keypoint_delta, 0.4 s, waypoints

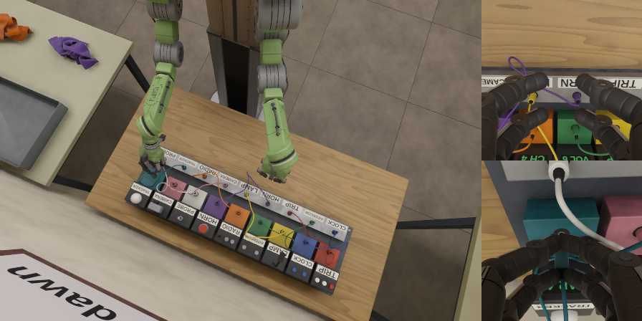R -370 1137 253, -18 89 -43, 92 0 -40, 0, tips 18 -5 145, 18 4 145, -18 9 147, -18 -9 146. L 118 1024 212, 0 100 0, 91 0 -40, 24, tips 18 20 147, 18 -20 147, -18 -20 147, -18 20 147. Base. Camera 1237, 0 97 25, 100 0 0

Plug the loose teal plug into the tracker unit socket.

R500519498500499501500499501t500524485i500466474m500461473r500538474 L500500500504501498496501502t500500500i500501500m500500500r500501500 B500500500
